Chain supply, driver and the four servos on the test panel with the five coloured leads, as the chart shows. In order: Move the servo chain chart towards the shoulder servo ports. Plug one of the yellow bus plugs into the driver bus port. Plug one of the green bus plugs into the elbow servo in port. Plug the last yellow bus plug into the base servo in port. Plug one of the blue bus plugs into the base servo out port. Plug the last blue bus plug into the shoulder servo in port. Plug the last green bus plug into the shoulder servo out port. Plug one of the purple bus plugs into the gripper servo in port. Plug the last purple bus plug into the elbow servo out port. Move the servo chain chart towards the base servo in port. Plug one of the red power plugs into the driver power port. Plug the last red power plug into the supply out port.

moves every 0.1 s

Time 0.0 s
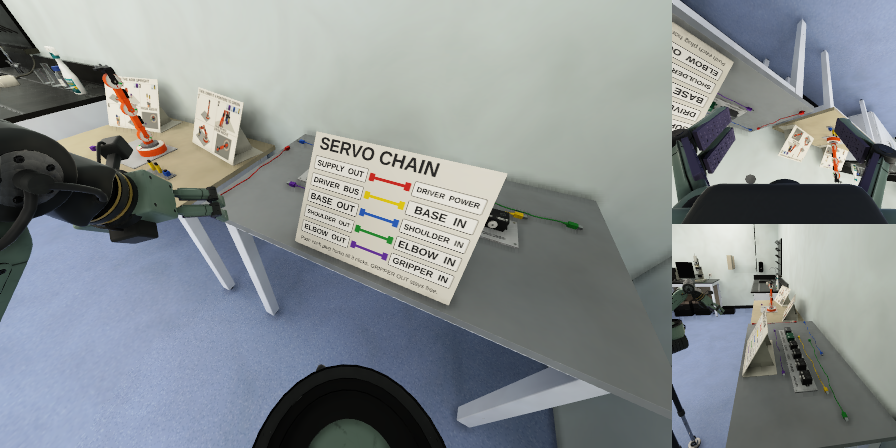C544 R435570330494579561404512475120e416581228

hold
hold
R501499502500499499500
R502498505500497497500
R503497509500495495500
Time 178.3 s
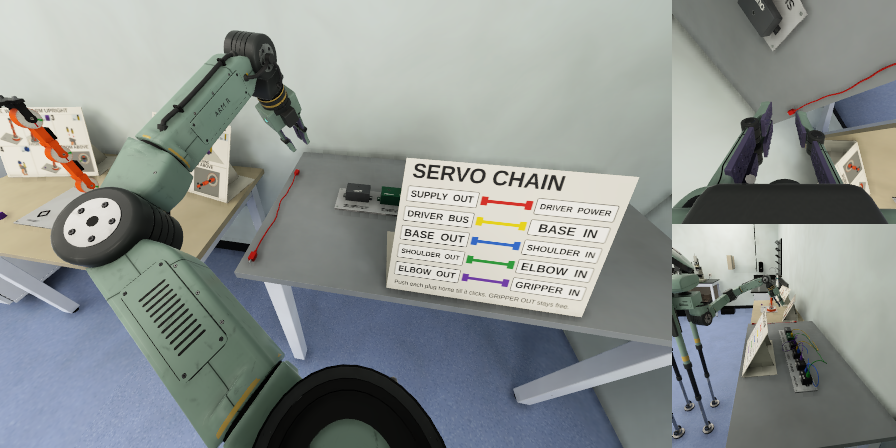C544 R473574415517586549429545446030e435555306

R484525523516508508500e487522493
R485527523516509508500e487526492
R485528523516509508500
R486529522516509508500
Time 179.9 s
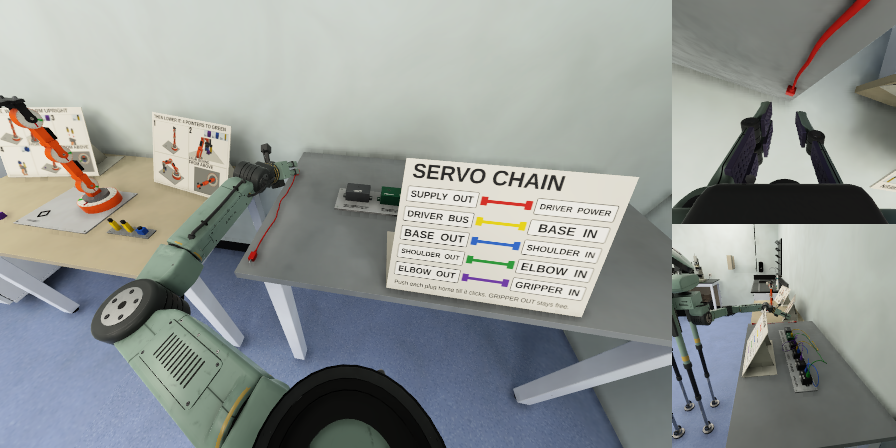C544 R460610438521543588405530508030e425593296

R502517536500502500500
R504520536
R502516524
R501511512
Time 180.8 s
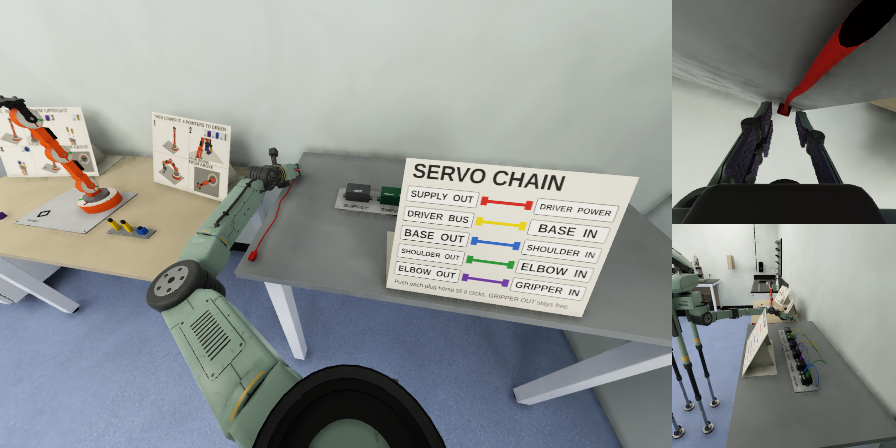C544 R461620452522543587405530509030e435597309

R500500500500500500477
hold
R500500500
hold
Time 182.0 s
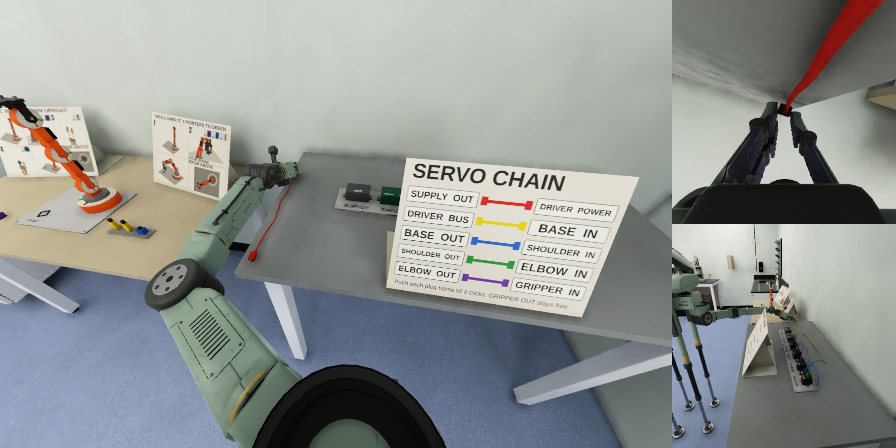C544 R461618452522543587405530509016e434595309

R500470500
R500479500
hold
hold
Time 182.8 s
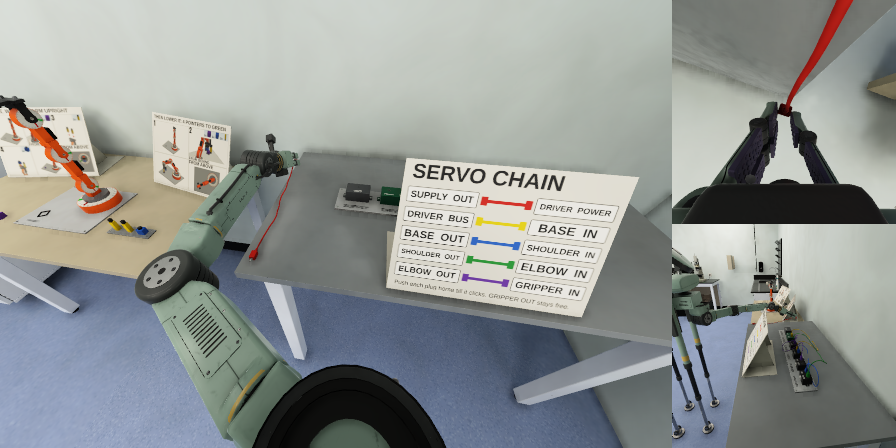C544 R462608452521545587406533506016e434589310

R508469495488489492500
R510467493487489491500e506463508
R512466491487489491500
R515467490488489491500
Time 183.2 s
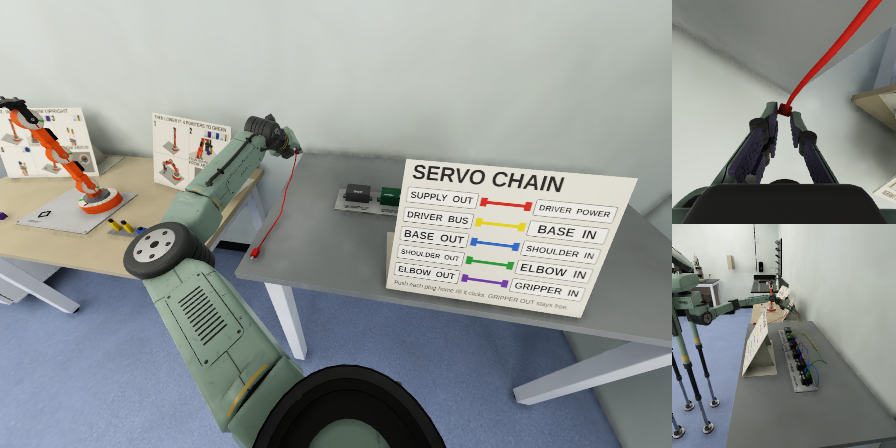C544 R466595449514558580412544484016e436575313

R518470488488488491500
R520473487488489491500
R522474484488489491500
R524478483487489491500e516474507
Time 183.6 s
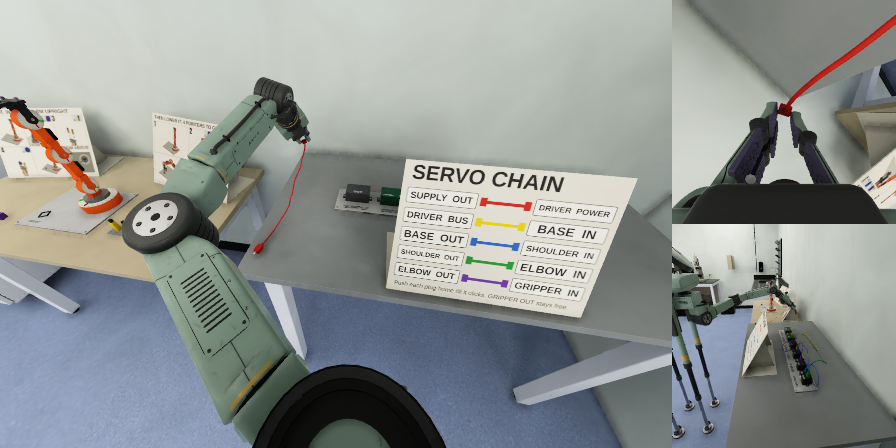C544 R474582443510570571423551461016e442564317

R527481482487489490500e517475507
R529484482488489490500e516479507
R530488481488489491500
R531492480488489491500
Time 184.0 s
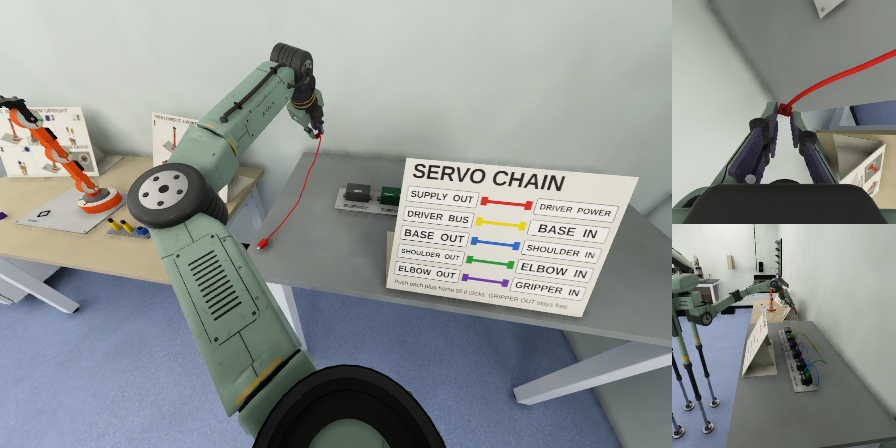C544 R487575435510580559439552439016e448554319

R533496481488489491500
R532500481487489491500e516491508
R533503481487489490500e515493508
R533506482488489490500e513497508
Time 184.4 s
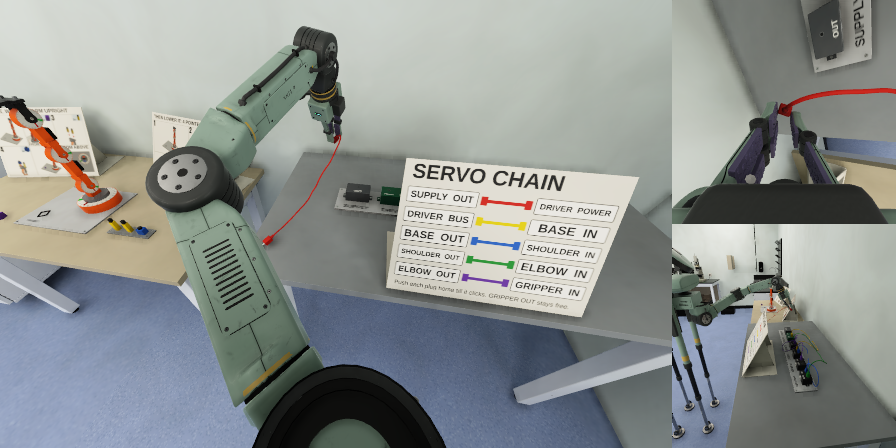C544 R501574426513589545459546421016e454550323

R532510483488489491500e512501509
R534512483487489491500e513503509
R533515485488489490500e511505509
R532518487488489490500
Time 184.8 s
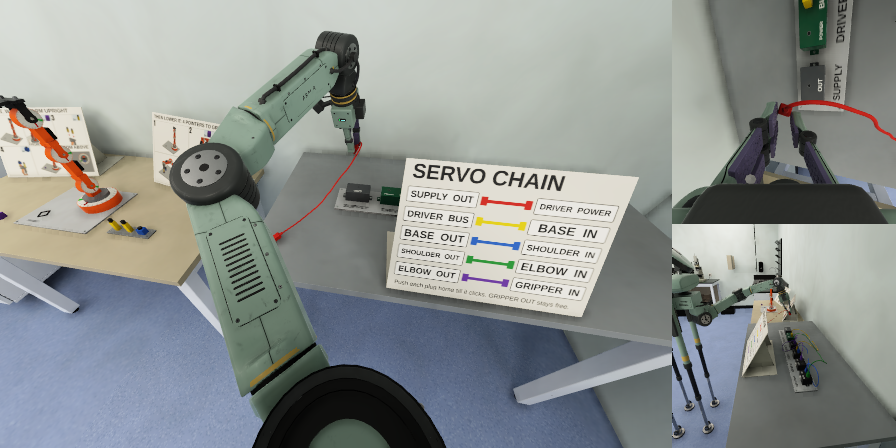C544 R515579419519593531479535409016e459551326

R530520488488489491500
R529521489488489491500
R528523491488489490500
R528526493488489490500e508516509
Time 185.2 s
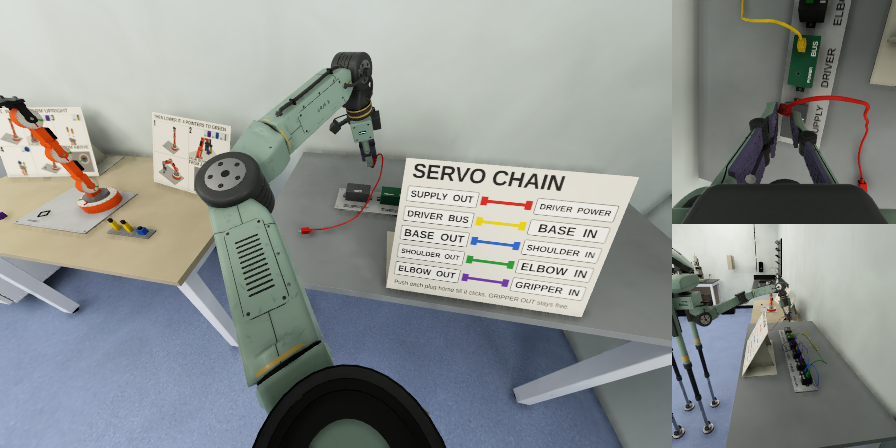C544 R528588414529594518499519402016e463557331

R526527495488489490500e508517509
R524527496488489491500e508518508
R520523497488489491500
R515518498489490491500
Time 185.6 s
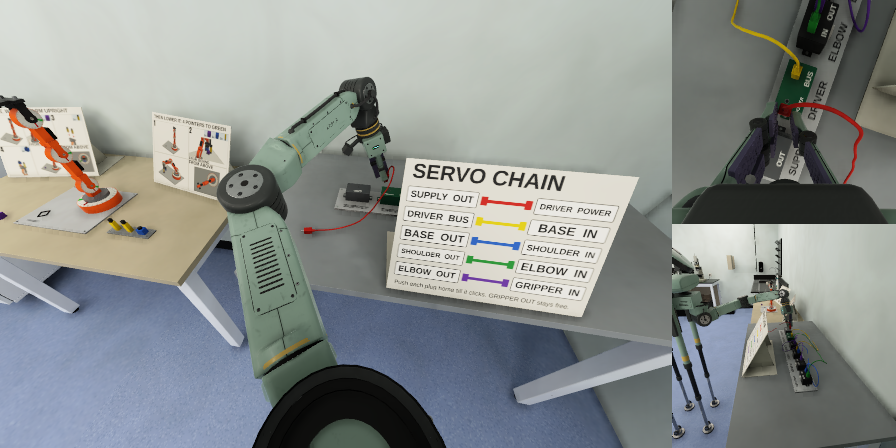C544 R539600412539592507517500401016e467564334

R508509499493494494500
hold
R500500500
hold
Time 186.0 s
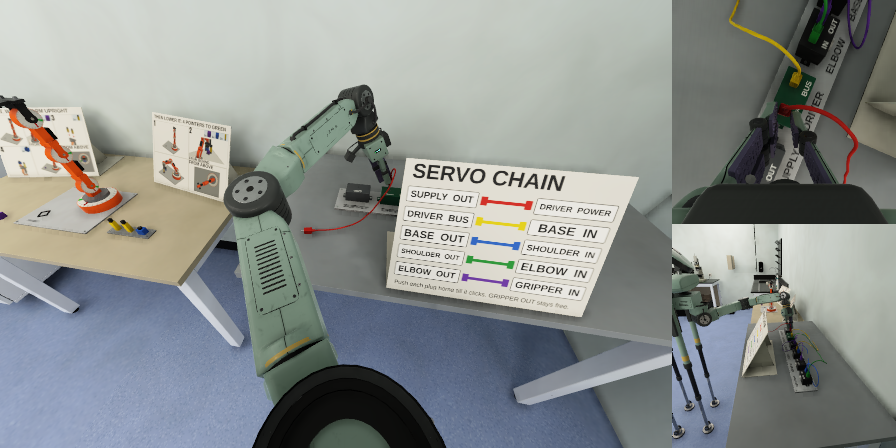C544 R541602412544590503522493403016e468567335

R499501500500499500500
R500504500501498500500
R500508499502498501500
R502508500
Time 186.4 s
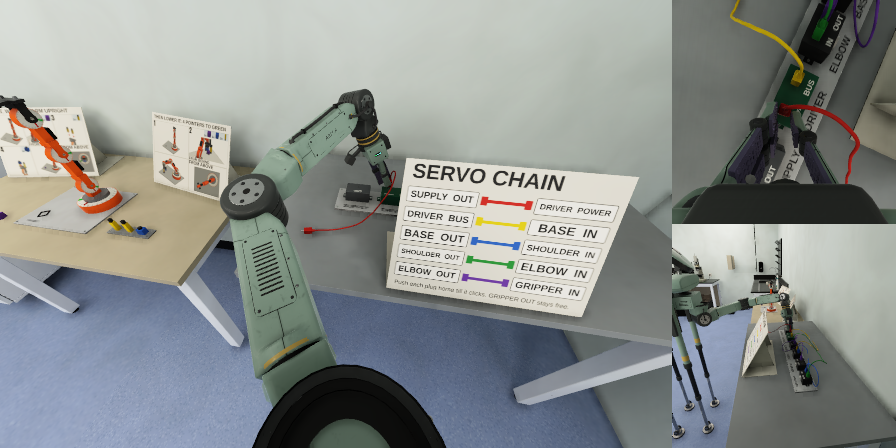C544 R541604412543590506524494403016e466568334

R503505500
R502503501
R500503500
R500503500
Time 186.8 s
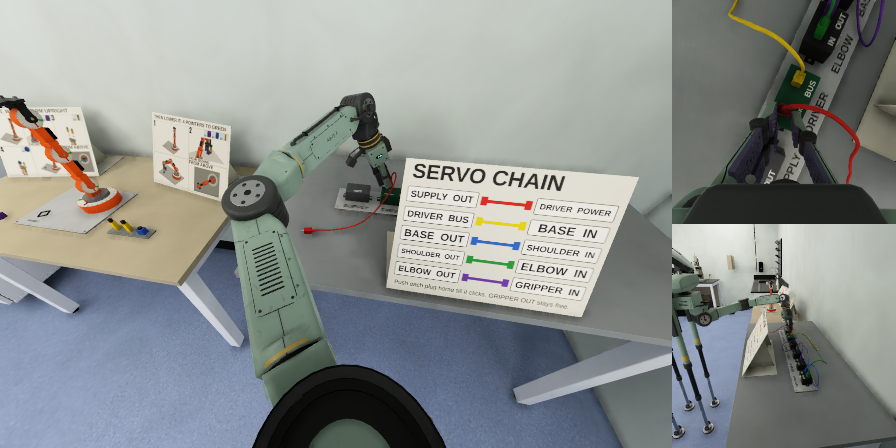C544 R542606412543590506525494403016e466569335

R500504500500500501500
R500505500
R500505500
hold
hold
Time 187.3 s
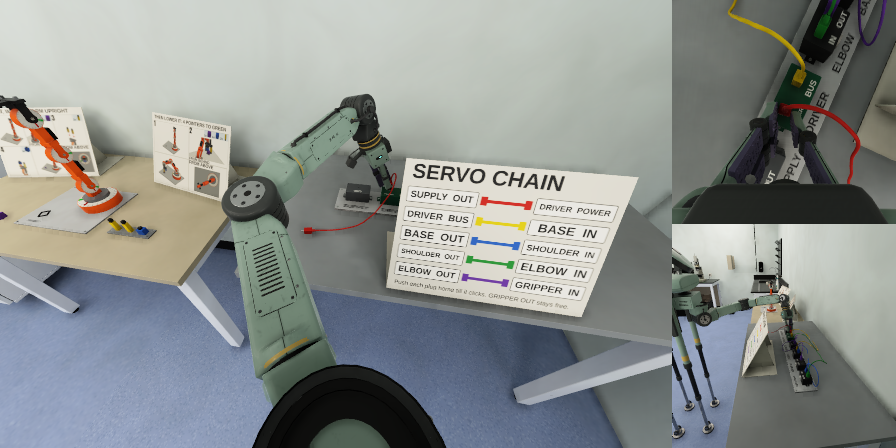C544 R542606412543590506524495403016e466570335

hold
R501505500
R501508500
R501511500
R501514501500500502500
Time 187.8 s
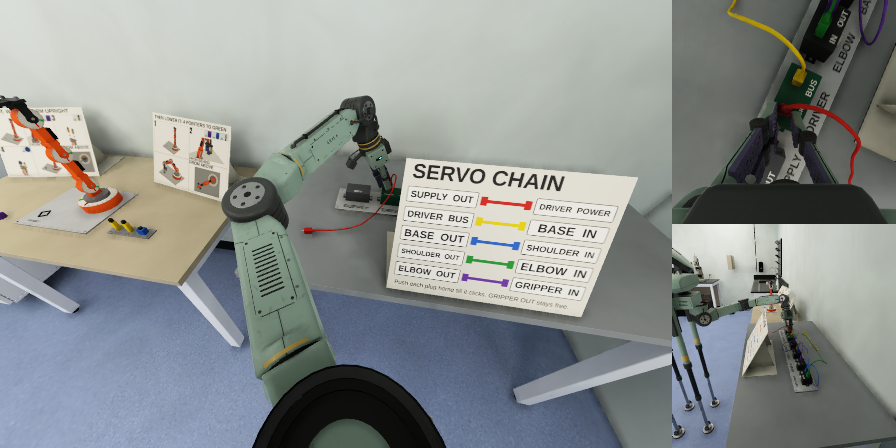C544 R542607412543590506525495403016e466570335

R502516501e502500501
Re502499501
hold
R501505501499500501500
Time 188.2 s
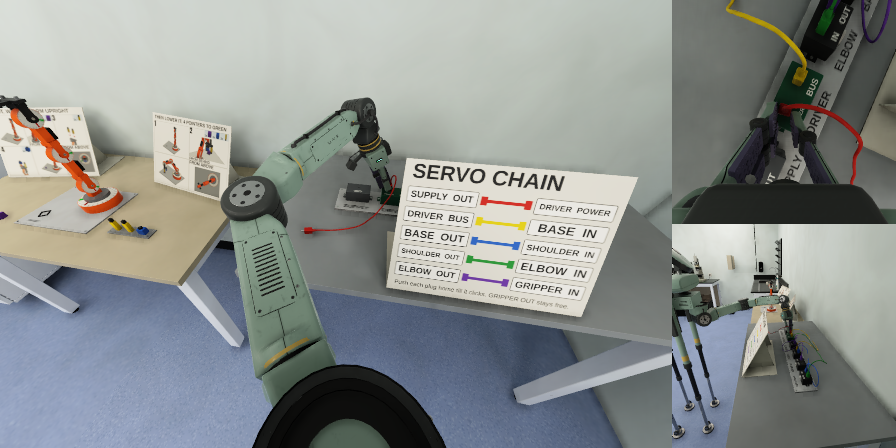C544 R542608412543590507525496403016e466569335

R500499500499500500500
R500498500
hold
hold
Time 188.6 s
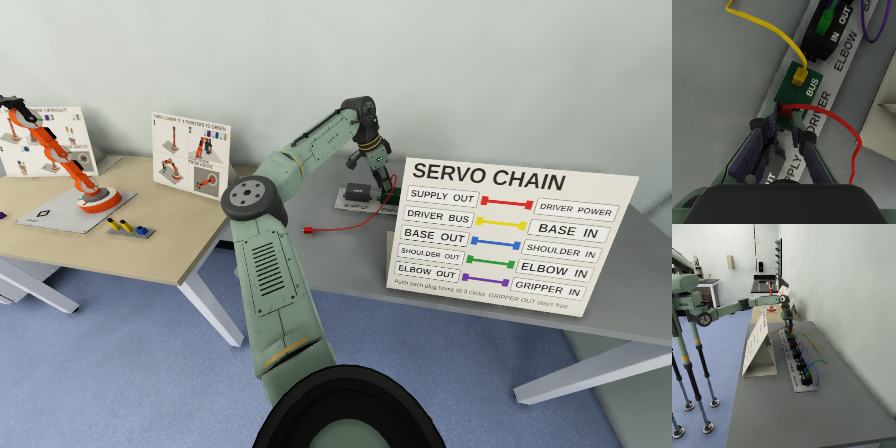C544 R542608412542590506525495403016e466569334

R500498500500500500510
R500498500500500499509
hold
hold
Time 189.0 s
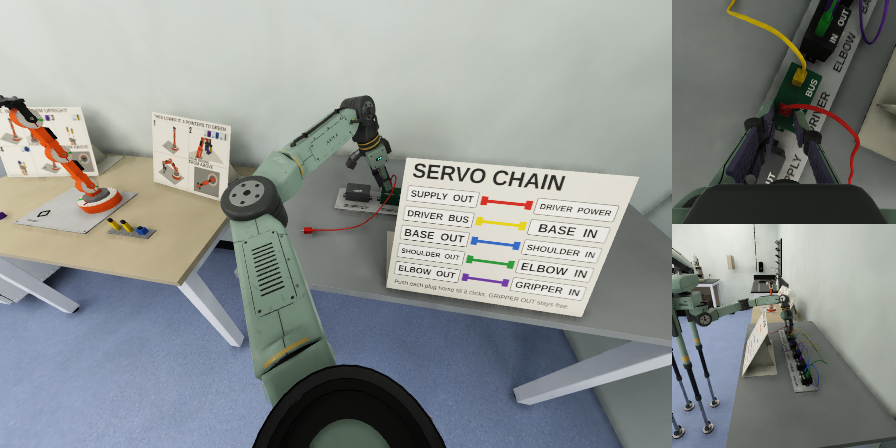C544 R542607412543590506525495403025e466569334

R496490500
R488470498
R482462498500499505515
R482471498498498512500e512470499
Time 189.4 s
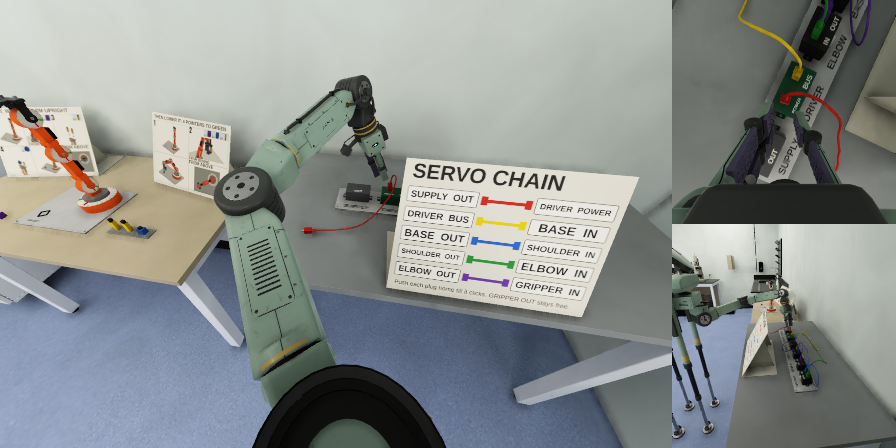C544 R536596411538592506526496403027e466564333

R482481497497497516500e516468500
R478485495498496518500
R473486491498496518500
R470489488497497518500
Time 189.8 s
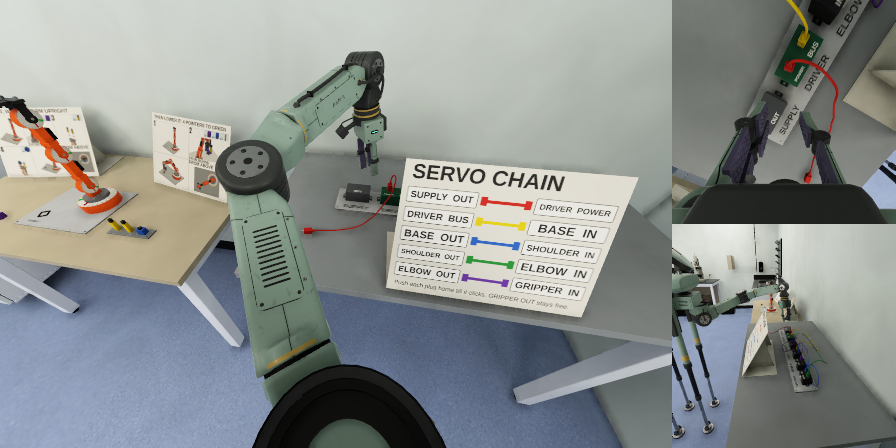C544 R526589408513599504532500405040e470552332

R470493487497497518500
R470497485497496519500
R471499483497496519500e500483492
R472501483498497518500
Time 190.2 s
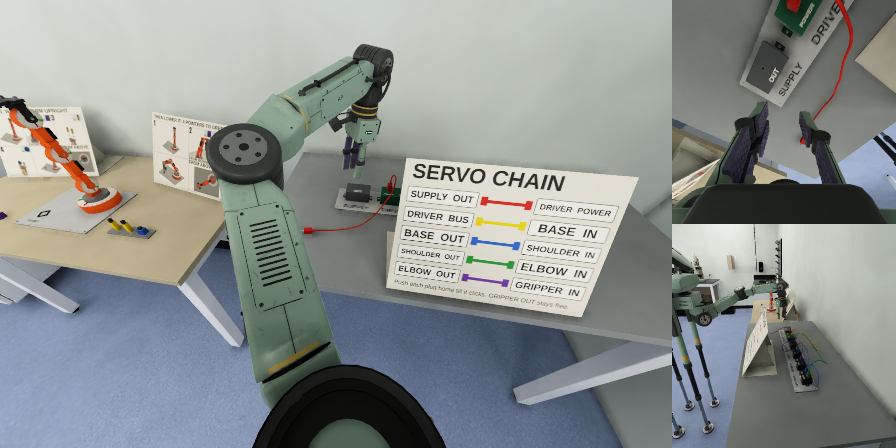C544 R513588402486599501536506407040e470545329

R472503482497497518500
R473505482497497518500
R479504486498497515500
R490502493
